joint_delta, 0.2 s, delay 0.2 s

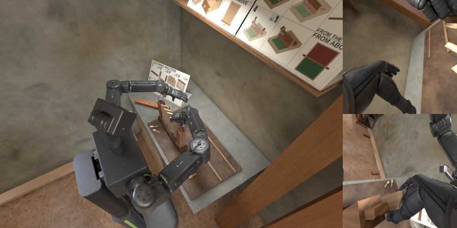R joints 87 -9 -105 64 -52 51 109, 430 215 268, 9 8 -99, -59 81 2, 42, tips 12 2 105, 13 76 106, 5 36 62, -9 34 56, -18 33 50. L joints 45 78 -56 102 85 -33 -30, 542 370 289, 32 11 -94, -71 69 -16, 81, tips 12 11 103, 18 -89 104, 3 -89 105, -10 -89 102, -24 -87 86. Torso joints 878. Base. Camera 112 -436 1278, 25 57 -78, 88 -46 -5

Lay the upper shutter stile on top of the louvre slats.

R511549547577435515570501t500500500i500500500m500500499r500500500l500500500 L472528490493469547573484t500487502i500511501m500512500r500512500l500506504 T502 B500500500
